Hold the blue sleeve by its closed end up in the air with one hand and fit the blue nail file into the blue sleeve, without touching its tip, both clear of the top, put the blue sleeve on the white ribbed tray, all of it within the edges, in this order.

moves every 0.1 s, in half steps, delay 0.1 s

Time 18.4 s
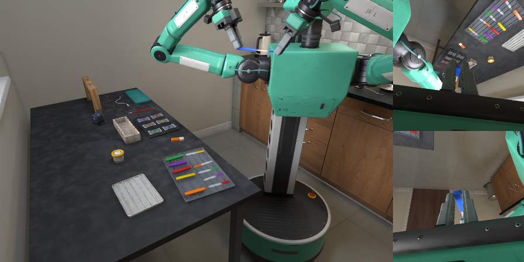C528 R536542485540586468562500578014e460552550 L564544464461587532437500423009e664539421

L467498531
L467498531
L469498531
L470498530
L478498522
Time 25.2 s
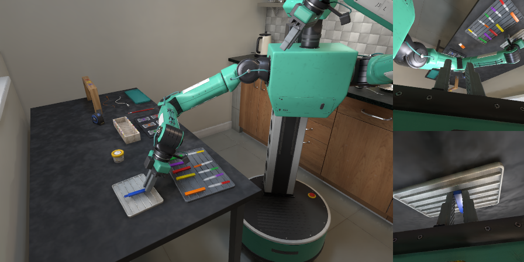C528 R447653426454586478544500410014e464617530 L568540461462587532437501422024e667538421

R502506501
hold
hold
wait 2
R503498504500500500510
hold
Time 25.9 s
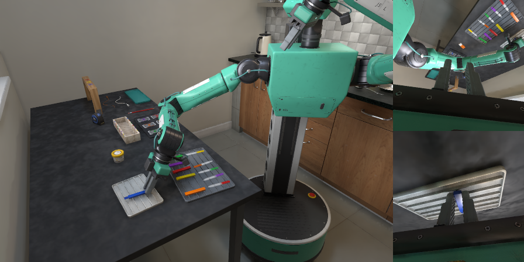C528 R447655426454586478544500410014e464618530 L568540461462587532437501422024e667538421

R502496501
hold
R502494501
R501478503
R503458504500500500526
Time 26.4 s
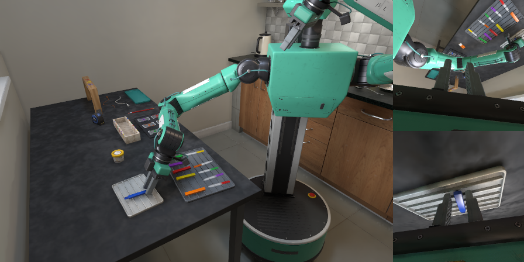C528 R447655426454586478544500410024e464618530 L568540461462587532437501422024e667538421

R514438507
R525430512
R530428515
R530434517
R527448513
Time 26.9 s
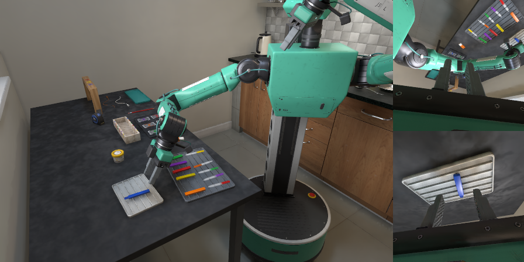C528 R451641428454586478544500410050e462613530 L568540461462587532437501422024e667538421

R522462511
R512478508
hold
hold
hold
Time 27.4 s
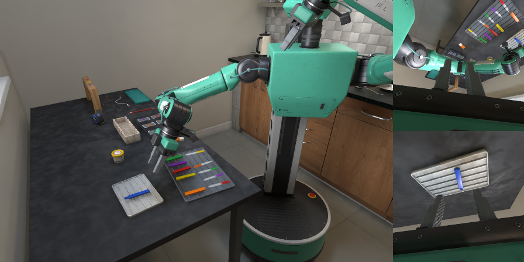C528 R455632430454586478544500410050e461611530 L568540461462587532437501422024e667538421

hold
hold
hold
hold
hold
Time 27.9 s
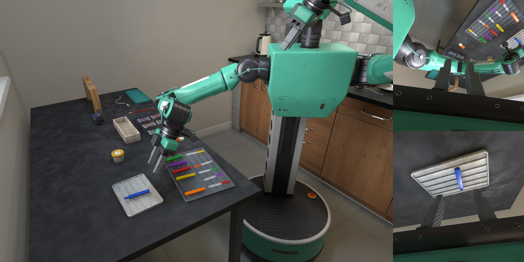C528 R455633430454586478544500410050e461611529 L568540461462587532437501422024e667538421

hold
hold
hold
hold
hold
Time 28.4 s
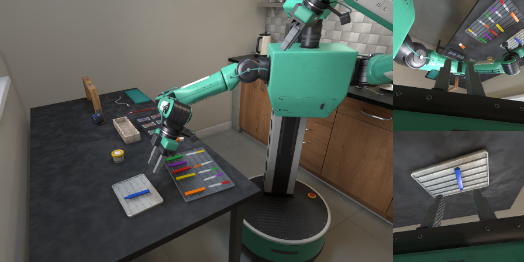C528 R455633430454586478544500410050e461611529 L568540461462587532437501422024e667538421

done
